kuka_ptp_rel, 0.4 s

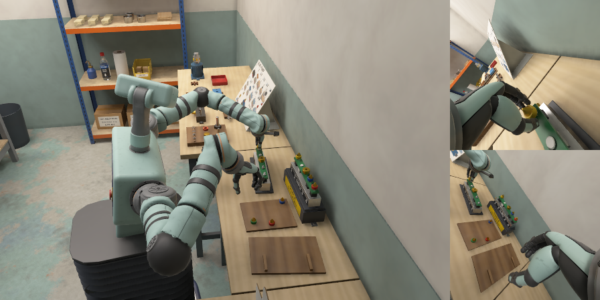R joints 94 114 -38 136 140 -95 74, 348 -272 335, 0 0 -100, 98 17 0, 42, tips 13 12 105, 18 66 105, 3 67 105. L joints 99 54 -92 84 109 -118 164, 603 274 97, 0 0 -100, -29 -96 0, 28, tips 13 -19 104, 18 -60 106, 3 -60 105. Torso joints 197. Base. Camera 76 -1029 1002, 22 80 -55, 96 -27 -1

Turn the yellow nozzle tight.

R: GRIP(42.4)
L: PTP_REL {A1 0.01, A2 -0.03, A3 -0.01, A4 -0.06, A5 0.06, A6 -0.01, A7 0.15}
L: GRIP(20.8)
L: SET_thumb({thumb_x 0.2, thumb_y -4.2, thumb_z 0.0})
L: SET_index({index_x 0.0, index_y 6.1, index_z -1.0})
L: SET_middle({middle_x 0.0, middle_y 4.1, middle_z 0.0})
